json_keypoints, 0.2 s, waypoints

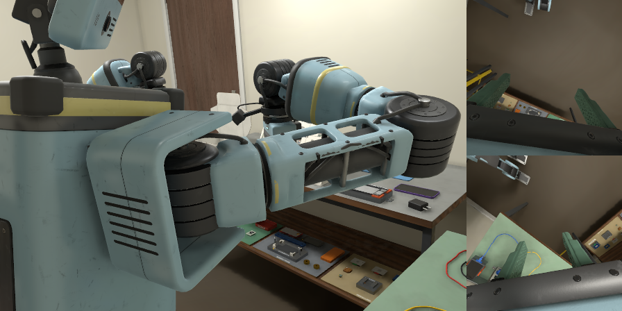R 382 -201 327, 0 1 -100, 79 62 1, 60. L 399 162 365, 0 0 -100, 0 100 0, 110. Base. Camera -317 -549 613, 80 53 -29, 53 -84 -9
{"right": {"points": [382.2, -201.4, 447.0, 350.9, -225.4, 326.8, 414.0, -175.8, 327.2]}, "left": {"points": [398.9, 162.0, 484.7, 398.8, 226.9, 364.6, 398.9, 96.9, 364.7]}, "base": [0.0, 0.0, 0.000]}

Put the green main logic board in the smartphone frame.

{"right": {"points": [383.8, -200.0, 446.9, 352.3, -224.2, 326.8, 415.4, -174.6, 327.0]}, "left": {"points": [400.6, 163.4, 484.1, 400.3, 228.1, 364.0, 400.4, 98.1, 364.3]}, "base": [48.2, 27.5, 0.000]}
